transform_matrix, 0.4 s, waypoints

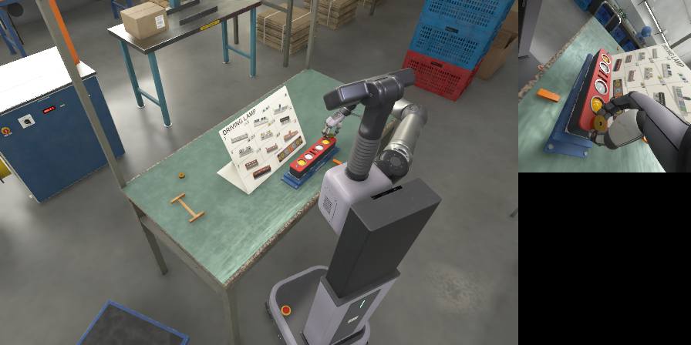R 488 -261 894, -1 -1 -100, 1 100 -1, 26, tips 13 20 104, 20 59 105, 5 59 105, -8 34 56. Base. Camera -434 549 1915, 61 -30 -74, -42 -91 1
matrix: -1.000 0.012 -0.006 0.488 0.012 1.000 -0.010 -0.261 0.006 -0.010 -1.000 0.894; gripper: 0.026; thumb: 0.013 0.020 0.104; index: 0.020 0.059 0.105; middle: 0.005 0.059 0.105; ring: -0.008 0.034 0.056
base: 0.000 0.000 0.000

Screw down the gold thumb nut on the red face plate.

matrix: -0.914 -0.406 -0.004 0.488 -0.406 0.914 -0.003 -0.260 0.005 -0.001 -1.000 0.894; gripper: 0.008; thumb: 0.013 0.020 0.105; index: 0.020 0.051 0.105; middle: 0.005 0.051 0.105; ring: -0.008 0.034 0.055
